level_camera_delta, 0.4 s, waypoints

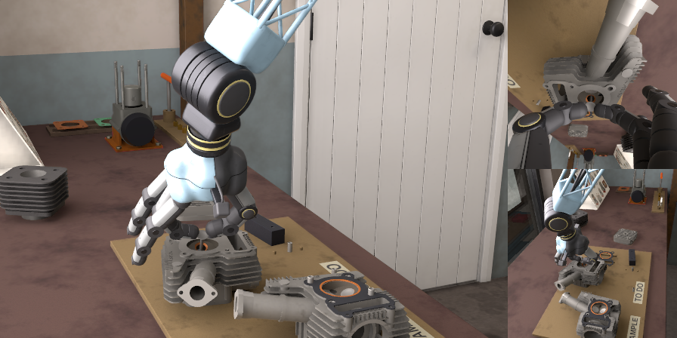R -77 433 1093, -10 91 41, -97 0 -24, 9, tips 0 -20 158, 30 94 176, 0 12 160, -30 95 176. Camera 540, 0 29 96, 100 -1 0

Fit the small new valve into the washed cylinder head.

R499509504500500500491t500505497i500500500m500492496r500500500
